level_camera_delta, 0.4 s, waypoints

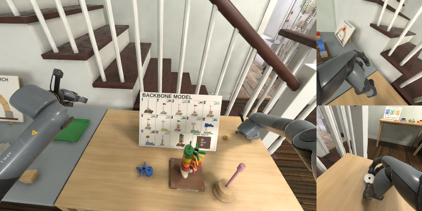R 521 663 545, -5 85 52, 100 8 -2, 16, tips 17 23 107, 26 67 108, 6 44 71, -13 40 63. L -326 339 465, 43 64 64, 88 -11 -47, 26, tips 17 -17 108, 27 -76 110, 6 -44 75, -13 -41 66. Base. Head 3 39. Camera 1423, 0 63 77, 100 0 0

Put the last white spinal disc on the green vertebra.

R500496500500500501485t500503499i499496499m500500496r500501496 L500501500500500500501t500500500i500500500m500500500r500500500 B500500500
